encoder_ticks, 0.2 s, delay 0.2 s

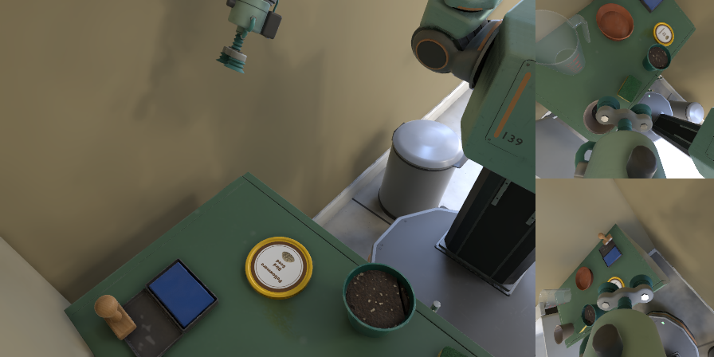R joints 168 -10 -59 123 -54 -20 -169, 450 -417 275, 64 7 -76, -34 -87 -36, 40. L joints 147 38 50 103 42 -46 109, 525 176 233, 12 -47 -87, -87 -47 13, 40. Torso joints 519. Camera 770 14 639, -43 -48 -77, -71 70 -5
3960,1937,1382,3453,1432,1817,125,40,3717,2486,2612,3222,2530,1528,3293,40,519

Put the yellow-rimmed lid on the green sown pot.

3880,1878,1432,3428,1438,1855,200,40,3717,2487,2613,3223,2530,1529,3294,40,519
